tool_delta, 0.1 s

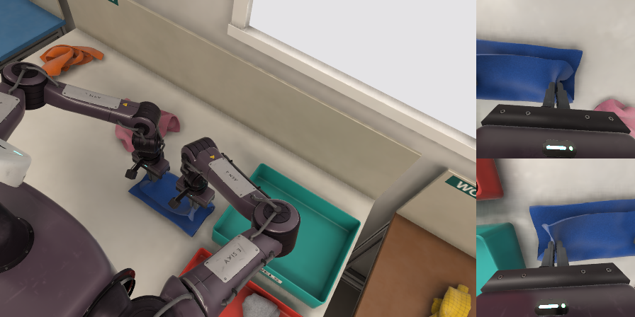R -22 993 467, -1 100 0, -84 0 54, 4. L -163 993 557, -1 100 0, -84 -1 54, 4. Base. Camera 1872, 10 83 55, 99 -12 0

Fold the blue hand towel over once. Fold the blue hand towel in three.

R500500504500500500496 L500501504500500500496
